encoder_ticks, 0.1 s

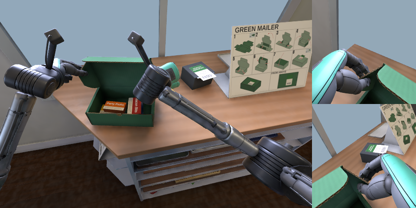R joints 48 14 -56 113 -13 -103 122, 538 -3 172, 65 36 -67, 53 -85 6, 0, tips 15 37 124, 24 52 125, 7 50 124, -10 43 56, -22 42 51. L joints 16 31 -5 128 6 -78 89, 548 256 180, 64 -39 -66, -58 -81 -8, 0, tips 15 -40 124, 24 -54 125, 6 -53 125, -10 -43 56, -22 -42 51. Torso joints 288. Base. Head 0 42. Camera 118 0 473, 69 0 -73, 0 -100 0
2597,2204,1410,3328,1905,871,3436,0,15,37,124,24,52,125,7,50,124,-10,43,56,-22,42,51,2231,2398,1986,3504,2116,1163,3066,0,15,-40,124,24,-54,125,6,-53,125,-10,-43,56,-22,-42,51,288,0,0,2048,2048,2525

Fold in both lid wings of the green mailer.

2579,2163,1378,3304,1830,838,3542,0,16,50,120,23,48,123,5,41,120,-11,42,56,-22,42,51,2200,2339,1957,3527,1997,1141,3163,0,16,-53,119,22,-48,123,6,-44,121,-11,-43,56,-21,-41,52,288,0,0,2048,2049,2525
